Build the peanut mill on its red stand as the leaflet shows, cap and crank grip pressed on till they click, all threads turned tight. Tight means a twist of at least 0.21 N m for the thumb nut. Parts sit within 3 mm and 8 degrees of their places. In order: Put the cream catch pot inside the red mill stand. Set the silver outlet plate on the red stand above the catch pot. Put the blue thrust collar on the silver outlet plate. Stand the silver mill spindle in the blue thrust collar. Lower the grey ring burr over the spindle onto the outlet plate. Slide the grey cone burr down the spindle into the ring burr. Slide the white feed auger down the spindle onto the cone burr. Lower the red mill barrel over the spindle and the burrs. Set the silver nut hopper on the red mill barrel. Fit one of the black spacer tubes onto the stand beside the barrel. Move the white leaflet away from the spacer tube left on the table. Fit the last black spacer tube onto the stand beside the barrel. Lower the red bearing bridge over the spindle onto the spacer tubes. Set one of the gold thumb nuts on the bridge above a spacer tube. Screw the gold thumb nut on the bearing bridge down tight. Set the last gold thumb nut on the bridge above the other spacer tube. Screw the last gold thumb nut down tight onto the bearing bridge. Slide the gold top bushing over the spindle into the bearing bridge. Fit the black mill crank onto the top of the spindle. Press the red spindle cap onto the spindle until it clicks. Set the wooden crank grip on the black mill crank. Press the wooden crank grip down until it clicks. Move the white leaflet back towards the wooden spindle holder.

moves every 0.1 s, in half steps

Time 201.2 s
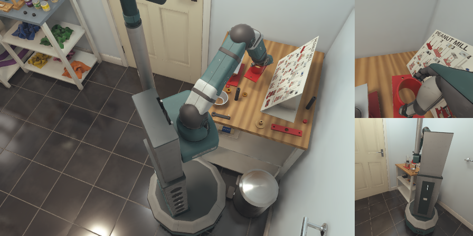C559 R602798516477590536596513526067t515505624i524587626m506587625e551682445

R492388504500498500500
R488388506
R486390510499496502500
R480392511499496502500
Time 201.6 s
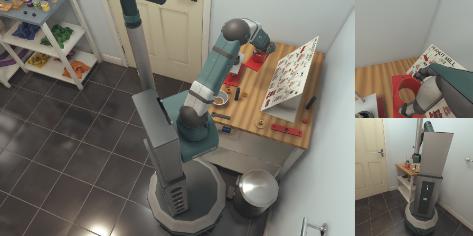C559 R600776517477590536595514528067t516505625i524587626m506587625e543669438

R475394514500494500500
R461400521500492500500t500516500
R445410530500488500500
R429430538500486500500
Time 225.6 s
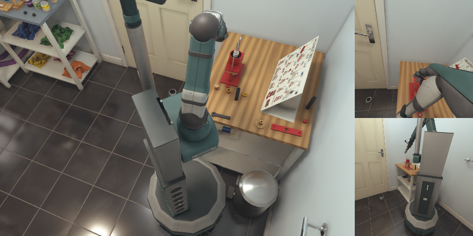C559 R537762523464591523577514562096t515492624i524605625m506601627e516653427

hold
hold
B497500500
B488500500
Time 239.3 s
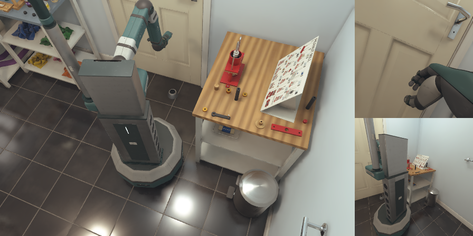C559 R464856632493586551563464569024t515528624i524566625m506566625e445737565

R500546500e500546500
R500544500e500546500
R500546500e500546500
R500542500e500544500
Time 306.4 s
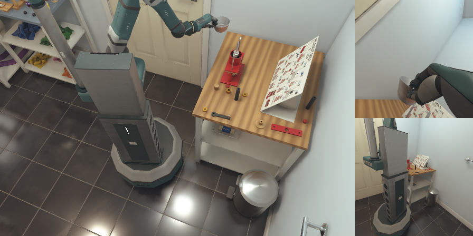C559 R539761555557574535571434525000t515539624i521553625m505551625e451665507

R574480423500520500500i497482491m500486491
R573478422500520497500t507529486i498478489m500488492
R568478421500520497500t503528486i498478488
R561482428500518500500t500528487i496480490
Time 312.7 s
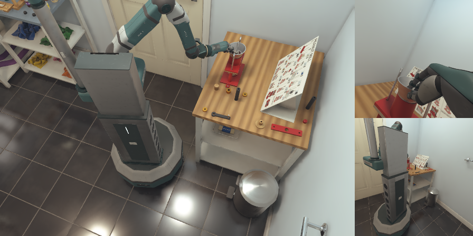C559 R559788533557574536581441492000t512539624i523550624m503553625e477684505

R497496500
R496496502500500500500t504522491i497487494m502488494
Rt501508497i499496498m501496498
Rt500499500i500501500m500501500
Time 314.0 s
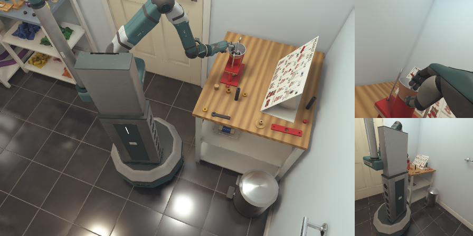C559 R558787533557574536581441492026t514526624i524568625m506567625e477683505

R499498502
R496490502
R492482504500498500500
R487472505
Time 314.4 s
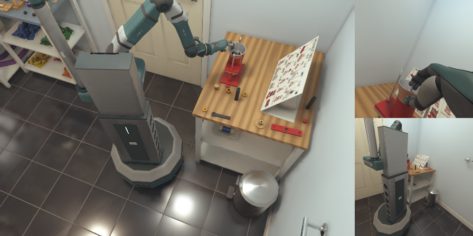C559 R557785534557574537581441493026t514526624i524568625m506567625e475682505

R484470508500498500500
R489478505
R496492502
R500498500
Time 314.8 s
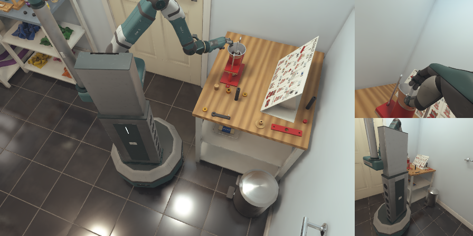C559 R556781535557574537581441493026t514526624i524568625m506567625e472678505

hold
hold
R500478500499500502500
R501454498497500505500t501494500i500506500m500507500
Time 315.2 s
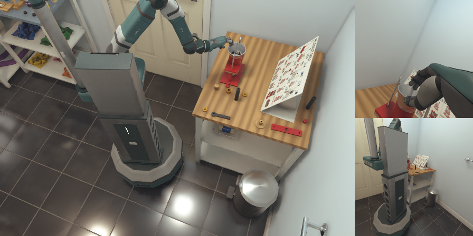C559 R556778535556574537581442494026t514526624i524568625m506567625e471677505

R502432497492498511500t501493500i500507500
R503428495484498518500m500506500
R506440495480496525500
R507458493478496531500
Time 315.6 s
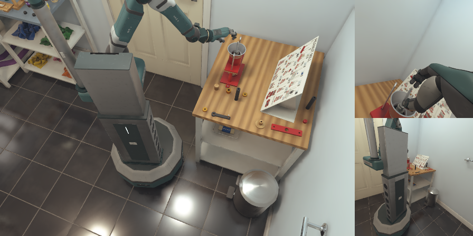C559 R556766533544585529589454501040t515520624i524574625m506574625e457667501

R507474493478494531500
R507480493478494531500
R507486493478492531500
R507488493480492532500
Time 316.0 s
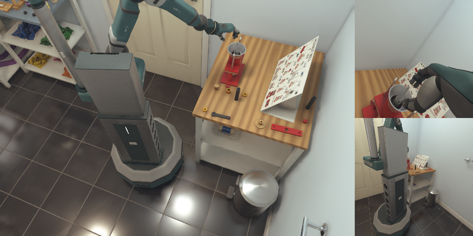C559 R557763532523596517596475511040t515519624i524575625m506574625e452664499

R509490491481492531500
R509490491481490531500
R509490491480490532500
R507492493482490532500
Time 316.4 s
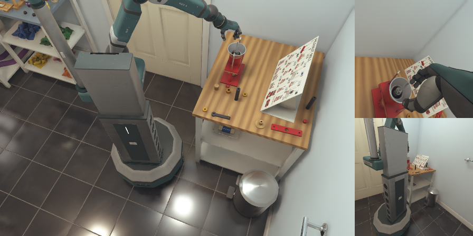C559 R558761530500600504598499519040t515519624i524575625m506574625e455665499

R507492493485490528500
R505494493488492524500
R502496497492496514500
hold
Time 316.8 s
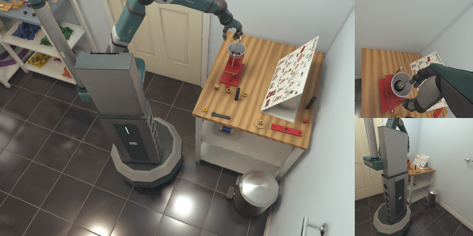C559 R558760528486599497596514524040t515519624i524575625m506574625e459668500

hold
R500500500500500500500 B500500501
B500500511
B500500528
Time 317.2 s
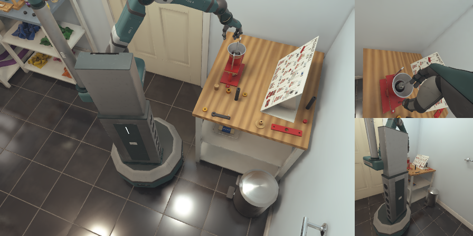C559 R557760531486599496596514525040t515519624i524575625m506574625e460668501

R499500502 B500500546
B500500558
R499500502 B500500562
B500500558
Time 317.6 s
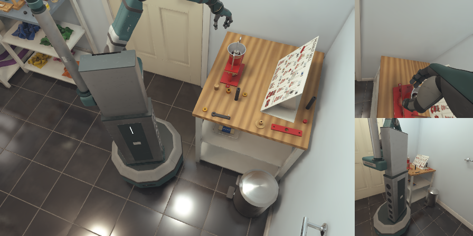C559 R546760553487599494590514540040t515519624i524575625m506574625e455668507

B500500546
B500500529
R501500498 B501500509
R502500497 B504500494
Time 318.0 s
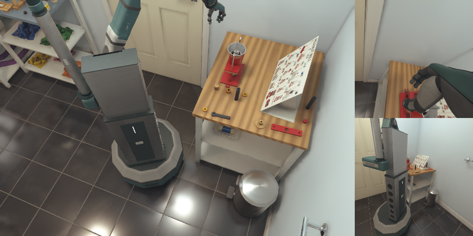C559 R540760562488599493587514547040t515519624i524575625m506574625e452668511

B509500484
R499500502 B515500476
R499500502 B521499468
B527499460
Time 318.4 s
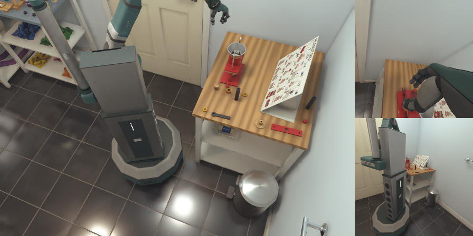C559 R545760559487599494591514540040t515519624i524575625m506574625e453668514

B531499453
R502500501 B536498447
B540498439
B544497434
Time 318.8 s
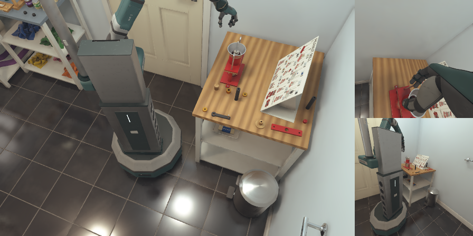C559 R556760553486599496596514525040t515519624i524575625m506574625e457668522

B548497430
B551496425
B554496421
R501500498 B556496418
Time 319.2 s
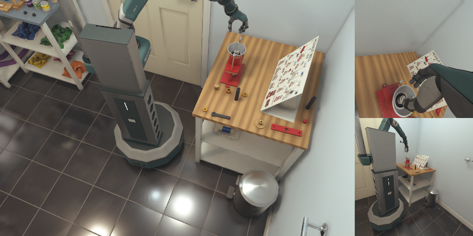C559 R568760541486599499599514504040t515519624i524575625m506574625e465668532

B557496417
B558495413
B559495411
B560495412
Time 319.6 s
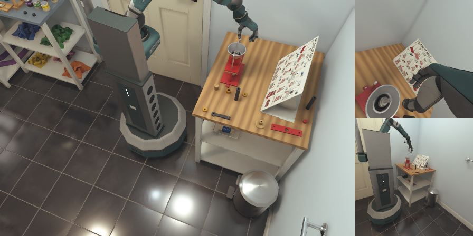C559 R579760525486599503597514479040t515519624i524575625m506574625e477668542

B559495414
B558495415
B557495417
B555495420
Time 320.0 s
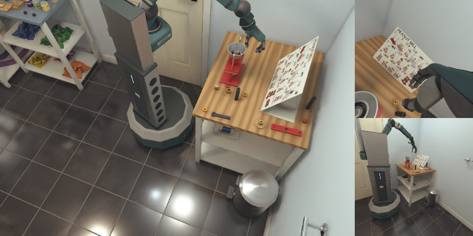C559 R584760509487599506590514458040t515519624i524575625m506574625e490668548

B552496424
B549496429
R498500499 B546496433
B542497439
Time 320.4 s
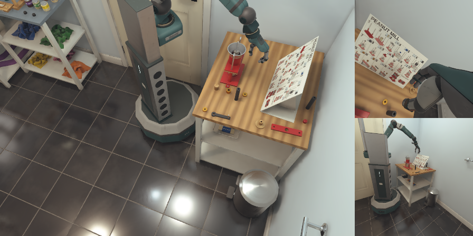C559 R587760491489599509578514439040t515519624i524575625m506574625e503668551

R500500500 B537497447
B532498453
R498500499 B528498460
R500500500 B523498468
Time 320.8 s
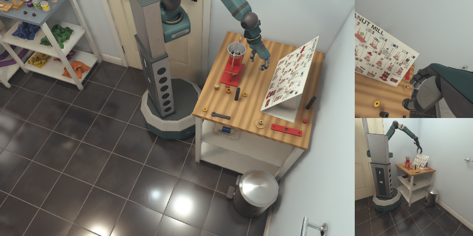C559 R586760481490599510569514429040t515519624i524575625m506574625e512668552

B518499475
B512499484
R499500502 B506499490
hold
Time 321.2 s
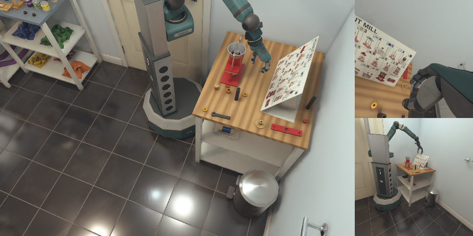C559 R587760478491599511566514426040t515519624i524575625m506574625e516668552

hold
hold
hold
hold
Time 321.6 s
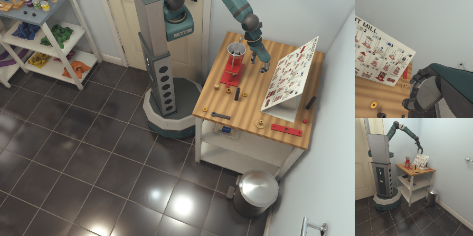C559 R586760478491599511566514426040t515519624i524575625m506574625e515668552

hold
hold
hold
hold
R489516505
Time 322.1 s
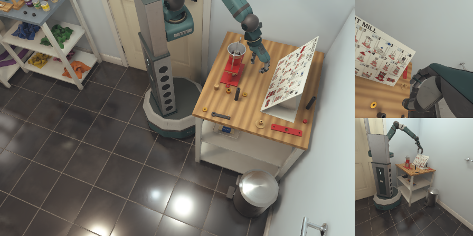C559 R586760478491599511566514426040t515519624i524575625m506574625e515668551

R476534510500502500500
R464556513500504500500
R457568516500504500500
R457582516500504500500
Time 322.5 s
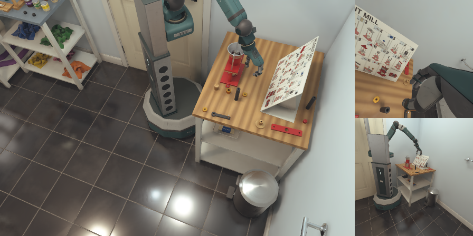C559 R579770480491599511564514425040t515519624i524575625m506574625e514668551

R458588514500504500500
R465594512500504500500
R471594509500504500500
R481594506
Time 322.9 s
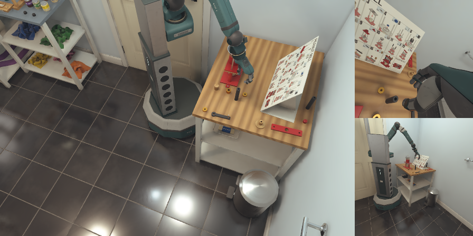C559 R573787483491599511562514423040t515519624i524575625m506574625e517671546

R488588504
R493572503
R497554500
R500532500
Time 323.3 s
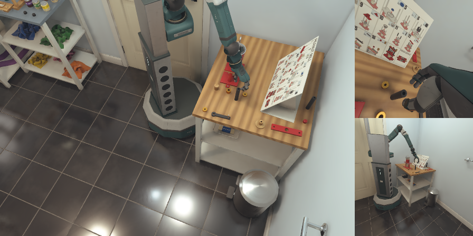C559 R571804483491599511562514423040t515519624i524575625m506574625e521678540

R500518500
R500510500
R500506500
R500502500
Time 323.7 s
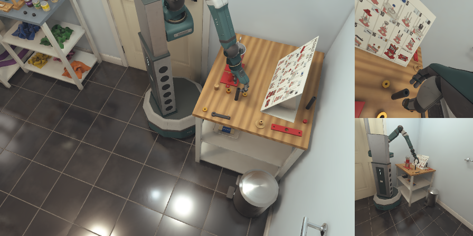C559 R571807483491599511562514422040t515519624i524575625m506574625e522680538

hold
hold
R500516500
R500530500
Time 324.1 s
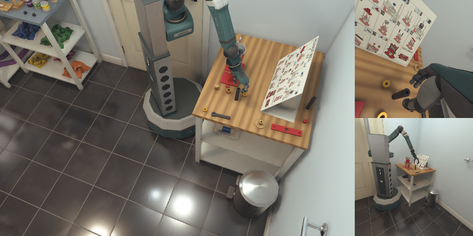C559 R571809483491599511562514422040t515519624i524575625m506574625e523680538

R503538500
R503532500
R500520500
R500508500
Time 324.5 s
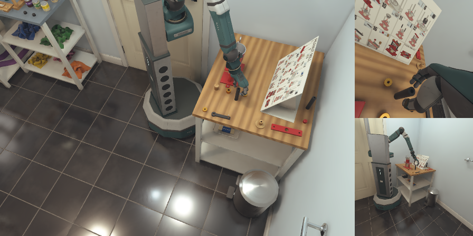C559 R571815483491599511562514423040t515519624i524575625m506574625e525684535

hold
Rt500505500i500496500m500495500
hold
Ri500496500m500495500
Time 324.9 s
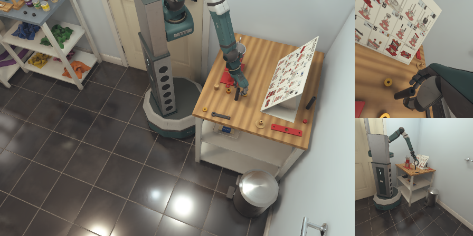C559 R571815483491599511562514423032t515523624i524571625m506570625e525685535

Rt500504500i500496500m500495500
Ri500496500m500495500
Rt500503500i500496500m500495500
Rt500503500i500496500m500495500
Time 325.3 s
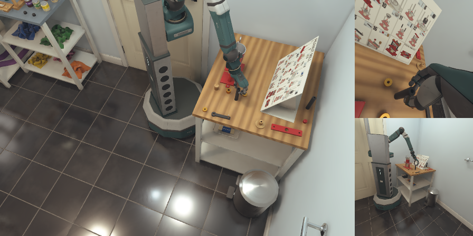C559 R571815483491599511562514423024t516527624i524567625m506564626e525685535

Rt499503500i500496500m500495500
Rt499503500i500496500m500494500
Rt500504500i500496500m500494499
Rt500499500i500496500m500500499
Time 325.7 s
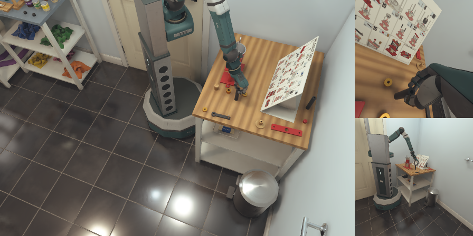C559 R571815483491599511562514423018t515528625i524562625m506560626e525685535

Ri500495500
Ri500495500
Rt500502500i500500499
Rt501509498i500499499m500497499
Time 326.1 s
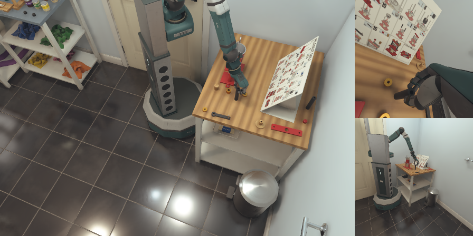C559 R571815483491599511562514423018t515527625i524559625m506561625e525685535

Rt501512498i499498499m500495499
Rt501510498i499496499
Rt501509497i499494498m500495498
Rt501511497i499493498m500494497
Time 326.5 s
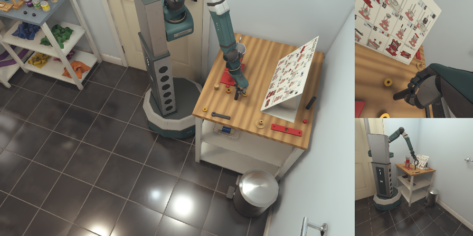C559 R571815483491599511562514423015t515530624i524560625m507560625e525685535

Rt501512497
hold
R500496500
R500476500
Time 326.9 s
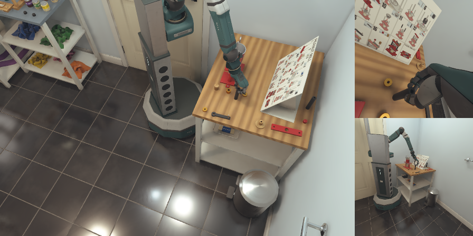C559 R571815483491599511562514423014t515530624i524559625m507560625e525684535

R500450500
R499420504
R500402507
R498392513t501513496i498493497m499493497
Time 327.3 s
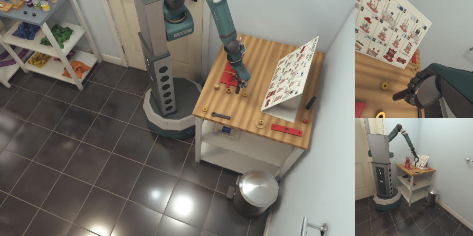C559 R571797484492599511562514423014t515530624i524559625m507560625e520676542

R497390518502498501500t501515496i498492497m499492497
R496390527502496501500t502517495i498491497m499491496
R497392535500494500500t502517494
R495396545500494500500
